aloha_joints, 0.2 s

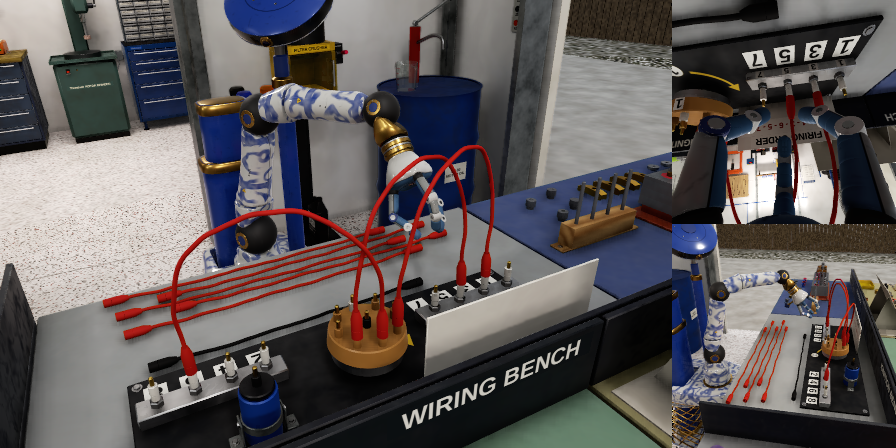R joints -26 5 6 84 -23 55 -15, 555 213 153, 66 4 -75, 43 80 42, 38, tips 0 -26 146, 23 14 147, -23 14 146. Torso joints 267. Base. Camera 1258 -283 592, -82 36 -45, 42 91 -4
[-0.458, 0.082, 0.102, 1.472, -0.403, 0.967, -0.258, 0.26, 0.000, -0.026, 0.146, 0.023, 0.014, 0.147, -0.023, 0.014, 0.146, 0.267, 0.000, 0.000, 0.000]

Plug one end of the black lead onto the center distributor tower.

[-0.428, 0.091, 0.090, 1.413, -0.272, 1.074, -0.239, 0.26, 0.000, -0.026, 0.147, 0.023, 0.014, 0.147, -0.023, 0.014, 0.146, 0.267, 0.000, 0.000, 0.000]
